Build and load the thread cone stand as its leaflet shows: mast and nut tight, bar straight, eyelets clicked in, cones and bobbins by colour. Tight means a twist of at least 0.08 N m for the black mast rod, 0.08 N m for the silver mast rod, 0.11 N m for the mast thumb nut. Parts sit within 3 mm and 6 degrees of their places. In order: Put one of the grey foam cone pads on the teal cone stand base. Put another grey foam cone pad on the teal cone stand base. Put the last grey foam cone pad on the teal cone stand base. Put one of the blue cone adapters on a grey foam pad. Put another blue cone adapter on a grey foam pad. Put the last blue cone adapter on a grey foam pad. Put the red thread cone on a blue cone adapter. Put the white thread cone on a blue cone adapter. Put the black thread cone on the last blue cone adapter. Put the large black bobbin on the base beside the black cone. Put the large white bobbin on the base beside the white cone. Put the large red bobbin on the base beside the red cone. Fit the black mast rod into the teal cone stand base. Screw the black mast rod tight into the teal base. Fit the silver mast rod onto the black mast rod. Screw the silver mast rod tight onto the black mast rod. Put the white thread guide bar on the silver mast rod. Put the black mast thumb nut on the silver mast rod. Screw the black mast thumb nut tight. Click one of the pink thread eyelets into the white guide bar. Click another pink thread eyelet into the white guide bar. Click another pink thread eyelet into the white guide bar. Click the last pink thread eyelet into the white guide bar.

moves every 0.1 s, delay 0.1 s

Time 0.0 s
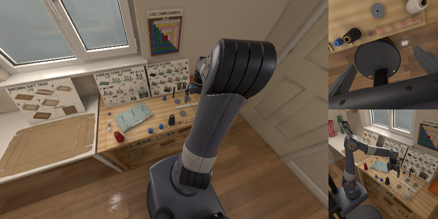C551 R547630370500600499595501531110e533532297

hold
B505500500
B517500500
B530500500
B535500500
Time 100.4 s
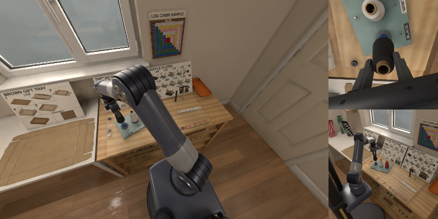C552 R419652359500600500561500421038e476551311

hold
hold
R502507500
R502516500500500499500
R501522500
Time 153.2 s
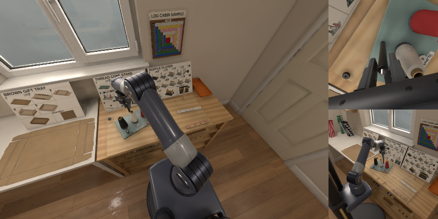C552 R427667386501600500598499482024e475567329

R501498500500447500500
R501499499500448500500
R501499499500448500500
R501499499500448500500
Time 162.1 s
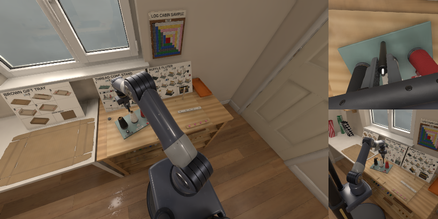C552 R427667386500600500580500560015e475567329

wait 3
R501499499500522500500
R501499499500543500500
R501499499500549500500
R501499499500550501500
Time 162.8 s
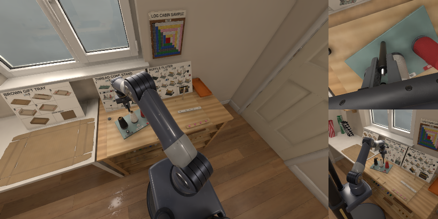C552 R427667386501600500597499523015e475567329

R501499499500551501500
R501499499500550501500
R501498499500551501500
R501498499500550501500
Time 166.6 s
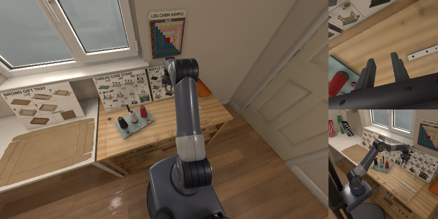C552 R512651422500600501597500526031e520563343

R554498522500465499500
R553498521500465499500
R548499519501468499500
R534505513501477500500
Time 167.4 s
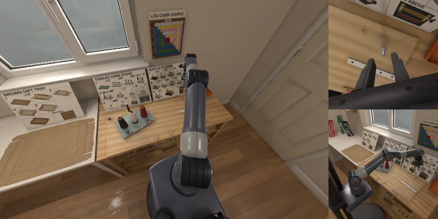C551 R543650437499600500557500582031e535573355

hold
hold
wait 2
R499499499
hold
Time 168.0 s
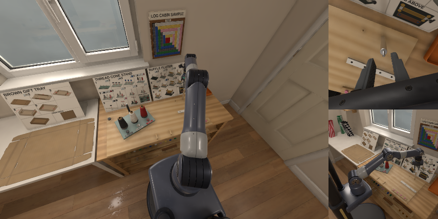C551 R543650437500600500557500582031e535573355

hold
hold
R500507500
R500514501
R500520501
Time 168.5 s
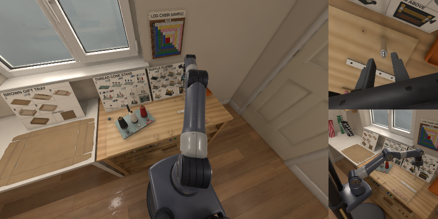C552 R542657435500600500558500582031e533579353

R500522500500501500500
R500523499
R500522499
R500515500
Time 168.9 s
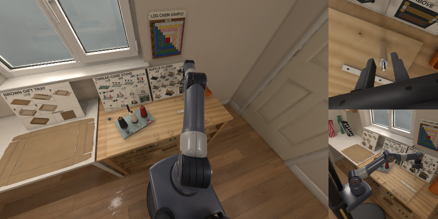C551 R542663438500600500557500582031e535579357

R500509499
R500504499
hold
hold
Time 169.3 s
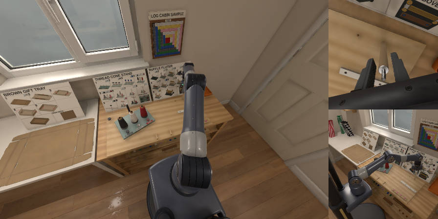C551 R542666438500600500557500582031e535580358

hold
R500499499500500500476
hold
hold
hold
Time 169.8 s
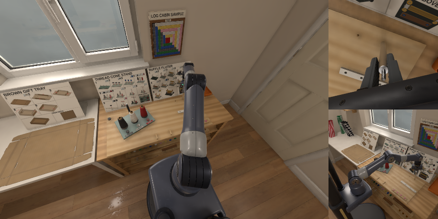C551 R542666438500600500557500582016e535580358

hold
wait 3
R498489498500498500500
R494479496500496500500
R477475489500486500500
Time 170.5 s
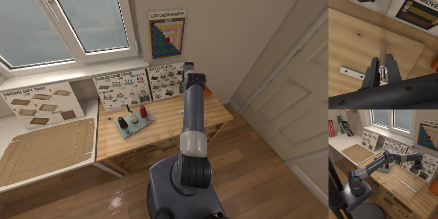C551 R541662437500600500555500584015e534577356

R460479482500476500500
R451480478500471500500
R449481477500469500500
R449481477500469500500
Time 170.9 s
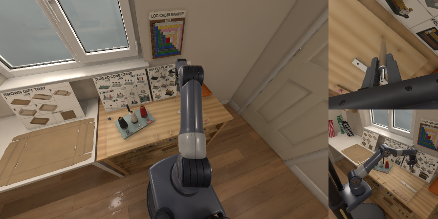C551 R521653429500600500516500599015e524563349

R450481477500469500500
R449481477500469500500
R449481477500469500500
R449481477499468500500
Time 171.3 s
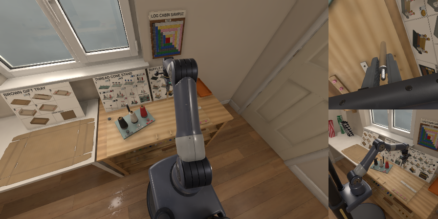C552 R499650417500600501471500596015e512558339

R449481477499468500500
R449481477500469500500
R450481477500469500500
R449481476499469500500
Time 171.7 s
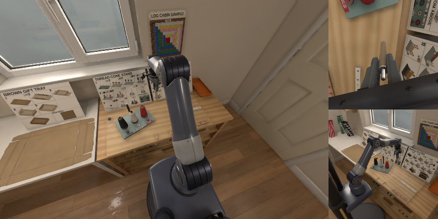C551 R480638411500600500433500574015e507550336

R449481477499469501500
R450481477500469501500
R450481477500469500500
R450481477500469500500
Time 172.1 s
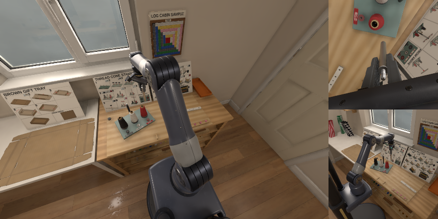C551 R455629399501600499404501529015e495547329

R450481477500469500500
R452482477500470500500
R455484479500472500500
R467493485500479501500
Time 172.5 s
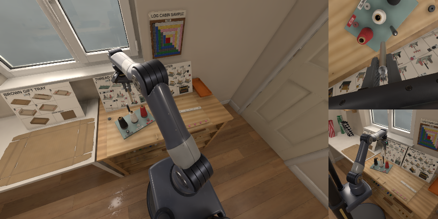C552 R434627389501600500401501490015e486553323

R482502491500488501500
R493504496
R499501499500499500500
hold
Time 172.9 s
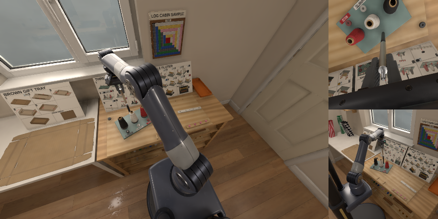C552 R427627386501600500403501474015e481556322

hold
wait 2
R503498499
hold
hold
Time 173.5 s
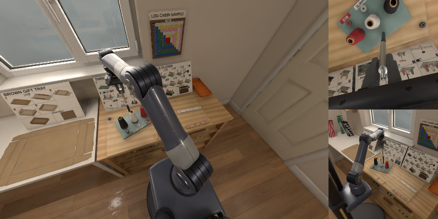C552 R427627386501600500403501474015e481556322

R502499500
hold
hold
R501500499
R501502499
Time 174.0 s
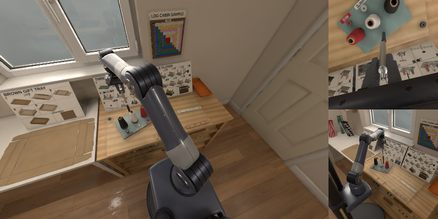C552 R427627386501600500403501474015e481555322

R501503499
R501503500500500501500
R501503500
R501504499
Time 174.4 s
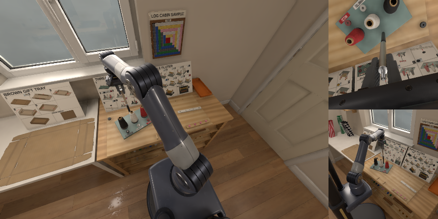C552 R427629386500600500403500474015e481556322

R501504499
R501504499
R501503499
R501503499
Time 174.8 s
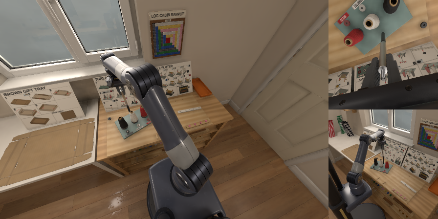C552 R427632386500600500403500474015e481556323

R502502499
R502501499
hold
R501501499
hold
R501501499500511500500
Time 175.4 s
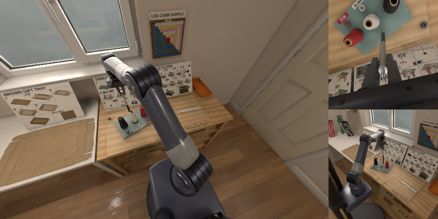C552 R427632386500600499403500474015e481556323

R501501499500532500500
R501501499500547500500
R501501499500552500500
R501501499500552500500
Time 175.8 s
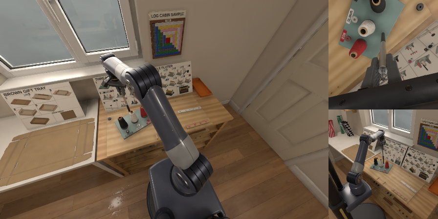C552 R427632386500600500403501525015e480556323

R501501499500552500500
R501499499500493500500
hold
hold
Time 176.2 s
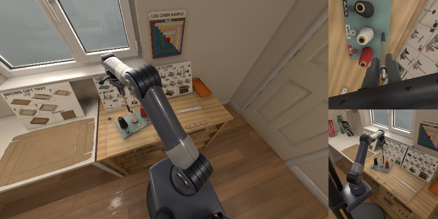C552 R427632386501600499411501546015e480557323

hold
hold
R501499499500524500500
R501499500500543500500
R501499500500531500500
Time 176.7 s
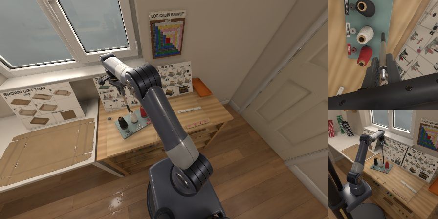C552 R427632386501600499419501558015e480557323

hold
R501499499
hold
R501499499500504500500
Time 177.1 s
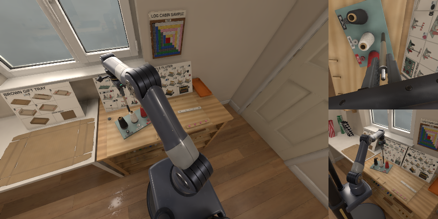C552 R427632386501600499438501578015e480557323

R501499499500524501500
R501499500500540501500
R501499500500530500500
R501499499500511500500
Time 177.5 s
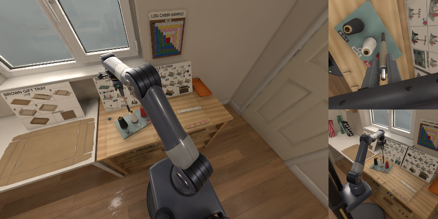C552 R427632387501600499471501596015e480557323

R501499499
hold
hold
hold
R501499500500523501500
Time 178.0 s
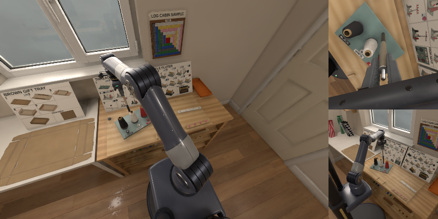C552 R427632386501600499475501597015e480557323

R501499500500542501500
R501499500501531500500
R501499499501511500500
R501499500
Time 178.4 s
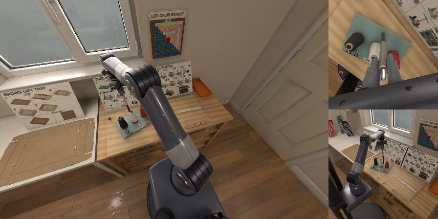C552 R427632387501600499516501599015e480557323

hold
R501499500500504501500
R501499500501523501500
R501499500501540500500
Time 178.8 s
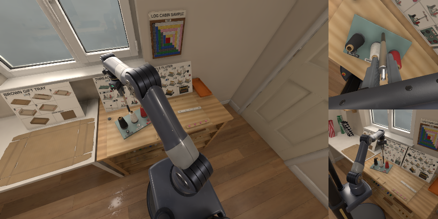C552 R427632387501600499524501597015e480557323

R501499500500530500500
hold
hold
hold
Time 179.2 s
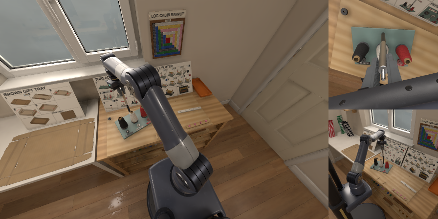C552 R427632387501600499555500583015e480557323

R501499500501523501500
R501499500501543501500
R501499500501531500500
R501499500501511500500
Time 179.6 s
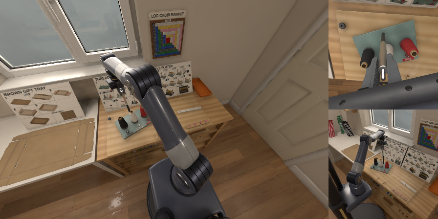C552 R427632387501600499583500555015e480557323

hold
hold
R501499500501523501500
R501499500501543501500
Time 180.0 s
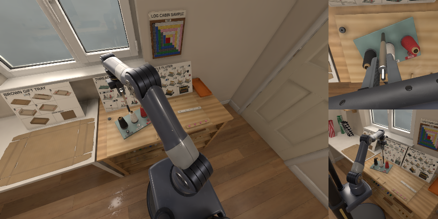C552 R427632387501600499587500550015e480557323

R501498500500532500500
hold
hold
hold
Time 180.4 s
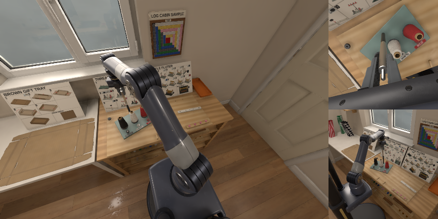C552 R427632387501600499599499515015e480557323

R502498500501523501500
R502498500501543501500
R501498500500532500500
hold
